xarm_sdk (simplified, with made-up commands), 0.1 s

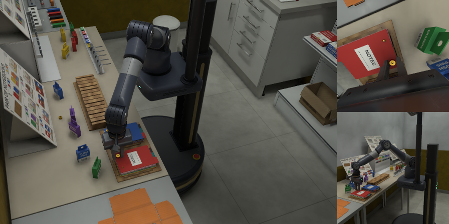R 408 490 45, 0 0 -100, 100 -3 0, 22. Base. Camera 652 1420 1182, -32 -66 -68, -92 38 7
arm.set_servo_cartesian([407.8, 489.9, 44.6, -179.9, 0.1, 88.3])
arm.set_gripper_position(169)
base.move(0.0, 0.0, 0.0)

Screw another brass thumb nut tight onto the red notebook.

arm.set_servo_cartesian([406.5, 490.7, 42.7, -179.6, 0.1, 118.2])
arm.set_gripper_position(168)
base.move(-0.1, 0.0, 0.0)
